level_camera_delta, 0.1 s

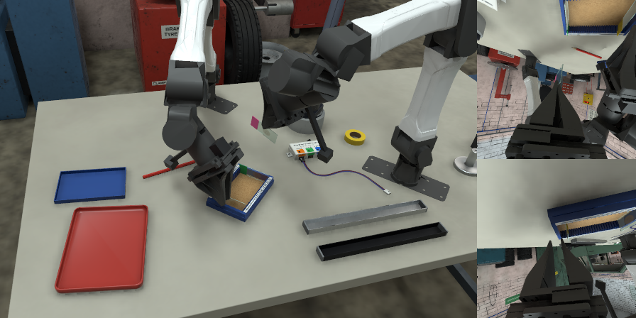R 1 621 646, 62 72 -32, 47 -1 88, 17. L 86 502 746, -55 60 58, -73 -1 -68, 0. Camera 664, 3 62 78, 100 -5 0

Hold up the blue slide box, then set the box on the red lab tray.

R500500498499500500500 L500499501500500500500
